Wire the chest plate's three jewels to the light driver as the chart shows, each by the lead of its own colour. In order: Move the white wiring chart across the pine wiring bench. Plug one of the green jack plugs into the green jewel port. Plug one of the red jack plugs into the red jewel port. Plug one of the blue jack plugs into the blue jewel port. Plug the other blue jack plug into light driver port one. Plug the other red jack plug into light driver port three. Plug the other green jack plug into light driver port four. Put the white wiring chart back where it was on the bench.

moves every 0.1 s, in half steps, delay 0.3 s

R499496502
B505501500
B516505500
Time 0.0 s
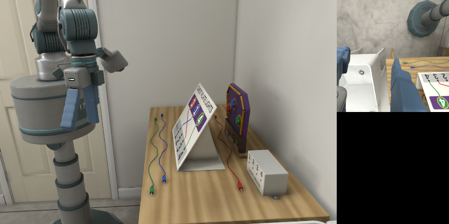C519 R442565422500600500530500596090e403442487

B530510500
B542514500
B549515500
B550515499
R494498502 B544514499
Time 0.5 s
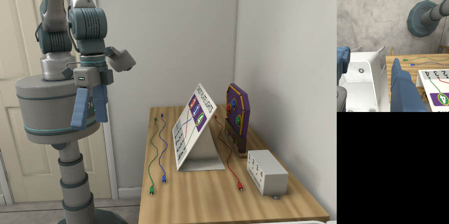C519 R451565422501600500530499596090e410442487

B534511500
B519506500
hold
hold
hold
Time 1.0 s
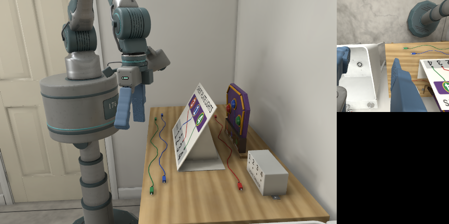C519 R475566422500600500530500595090e434441487

hold
hold
hold
hold
R506496513501494502460
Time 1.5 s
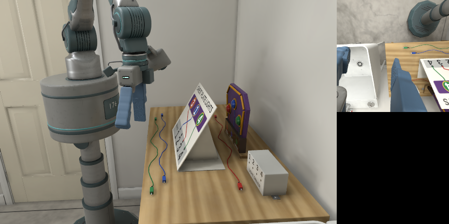C519 R475565422500600500530500595090e436442487

R516496524503488503460
R529496542507480504460
R537498556510472506460
R545498566510468506483
R548498571509466507500
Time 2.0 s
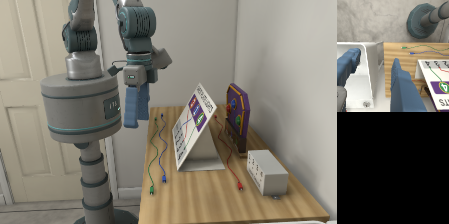C519 R477565425499600502524498597061e437442488

R546498573511464507500
R546498572512464507500
R545498571512464506500
R547498572510464507500
R546498575509466507500
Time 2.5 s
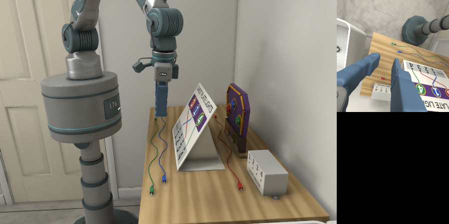C519 R490566443491599510493490599033e446442493

R546498577511466506500
R546498576511464505500
R545498574511464506500
R545498576510464506500
R544498579510466507500
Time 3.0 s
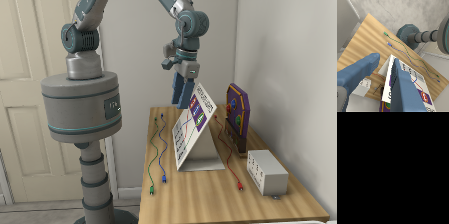C519 R503566462480597514462479590033e456444501

R543496579509466505500
R542496579508464505500
R541496577508464506500
R541498579509464505500
R539500578509464505500
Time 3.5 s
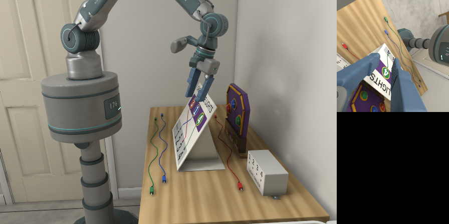C519 R515566483470594513436469570033e467447511

R537502578508464506500
R537504578509466505500
R536508578510466507500
R532512577510464508500
R530516575510464506500
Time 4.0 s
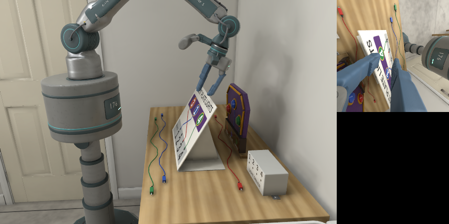C519 R527566504460591508418461542033e476452522

R527518571510468507500
R523518564509472507500
R516518549508478506500
R507512533505484503500
R502504516502492501500
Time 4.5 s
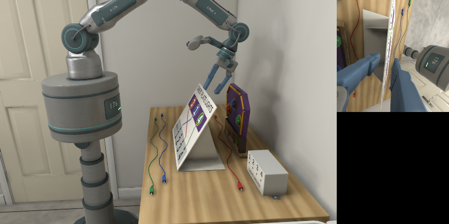C519 R535571524452588502413452510033e486461534

R497500505
hold
hold
hold
hold
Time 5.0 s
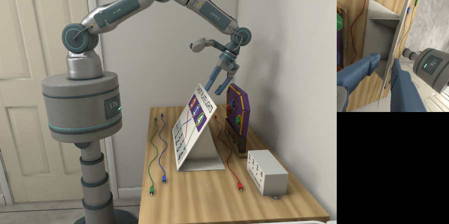C519 R537573530449586500414449500033e489467539

hold
R496496499
R496494499
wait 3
R487508499
R479520496500498500500
R472532496
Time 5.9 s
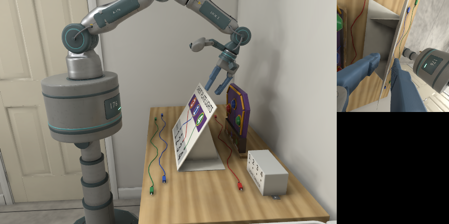C519 R537573530450586500414450500033e489466539

R473538495
R483534495
R493524495500500498500
R498510498
hold
